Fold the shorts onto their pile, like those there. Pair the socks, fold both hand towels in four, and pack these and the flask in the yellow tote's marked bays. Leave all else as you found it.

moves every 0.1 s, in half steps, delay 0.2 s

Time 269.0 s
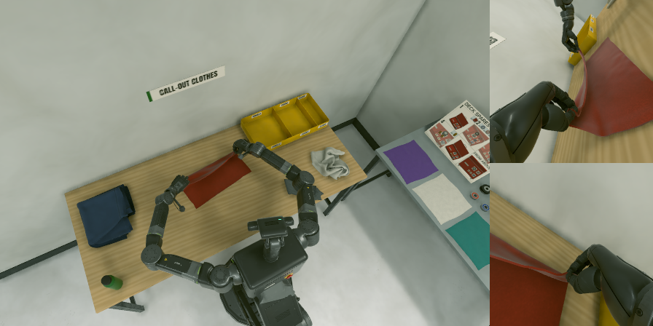C562 R502911485474596502443483580000t516548621i517557625m504555624r487551622l473553609e594879421 L429911431497588547436535431000t512451620i521446625m504444625r487450622l472448610e411863317

hold
hold
R507496493 L506498492497500501500
R512498486501498498500 L511498483494500501500
R519498479502496497500 L517496475493500500500
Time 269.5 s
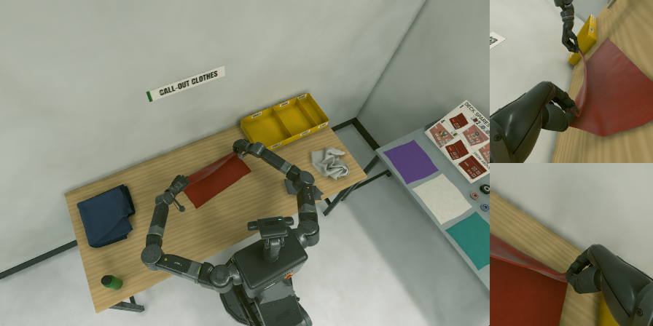C562 R503911484474596502443483580000t516548621i517557625m504555624r487551622l473553609e595879421 L430911430497589546436533431000t512451620i521446625m504444625r487450622l472448610e411862317

R522498474503494495500 L520498470491502499500e494478487
R524500471506494494500 L523500465489502498500
R525502469504494493500 L523502465489502498500
R525506469503494495500 L523506465488504497500
